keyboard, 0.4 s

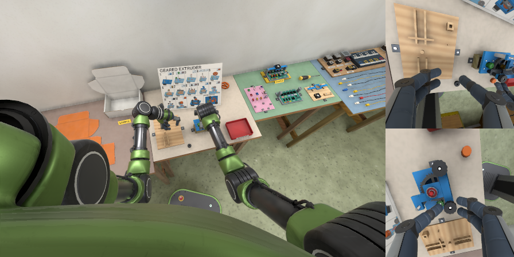R 55 846 458, 1 100 -4, 11 -4 -99, 26, tips 0 -22 145, 12 21 146, -12 21 147. L -118 828 436, 24 97 6, 94 -24 24, 33, tips 0 26 146, 12 -24 146, -12 -25 146. Base. Head 13 63. Camera 964, 0 89 45, 100 0 0

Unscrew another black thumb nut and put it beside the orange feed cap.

R> d1 r1 e45 middle 0 1 0
